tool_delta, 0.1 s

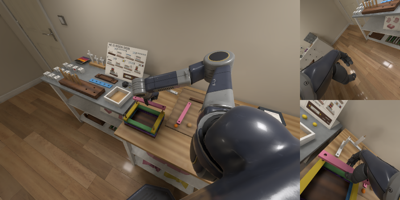R -7 513 477, 0 100 0, 44 0 90, 19, tips 14 29 124, 24 62 125, 7 63 125, -10 42 56, -22 42 51. L -537 400 -21, 0 100 0, 70 0 -72, 32, tips 15 -23 124, 23 -70 125, 7 -70 125, -10 -40 66, -22 -39 59. Base. Head -34 46. Camera 650, 0 72 69, 100 0 0

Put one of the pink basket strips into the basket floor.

R499501503500500501485t502521493i498490497m499491497r500500500l501500500 L500500500500500500501t500500500i500500500m500500500r500500500l501500499 B500500500
